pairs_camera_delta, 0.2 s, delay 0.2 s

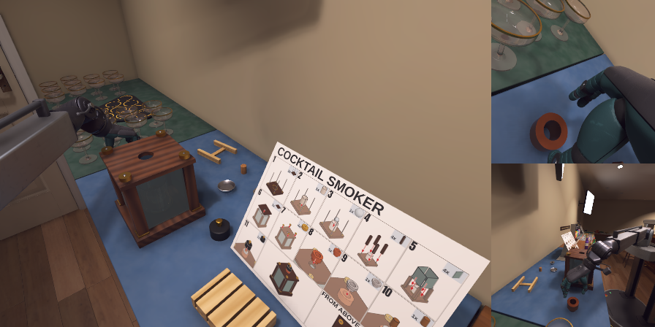R -408 -34 966, 3 82 57, 47 -51 72, 72, tips 15 4 122, 24 91 123, 6 91 123, -8 31 78, -18 32 70. Base. Camera 1457, -2 -83 -56

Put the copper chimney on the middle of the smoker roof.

position x=+0 y=+4 z=+3 rotation rx=+0.0 ry=+0.0 rz=+0.1 grip=+1 thumb thumb_x=+0 thumb_y=+0 thumb_z=+0 index index_x=+0 index_y=+0 index_z=+0 middle middle_x=+0 middle_y=+0 middle_z=+0 ring ring_x=+0 ring_y=+0 ring_z=-1 little little_x=+0 little_y=+1 little_z=+0 | base forward=+0 left=+0 turn_left=+0.0
